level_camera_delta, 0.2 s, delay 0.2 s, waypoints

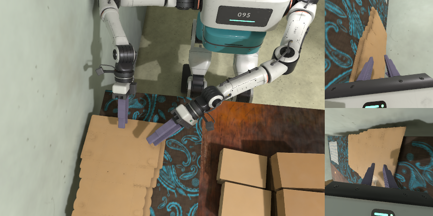R -165 952 423, -9 77 -64, 10 64 76, 30. L -50 941 346, -79 39 -47, -34 -92 -20, 40. Camera 1013, -2 89 45, 100 2 0

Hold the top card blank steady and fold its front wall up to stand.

R500506500 L500508500
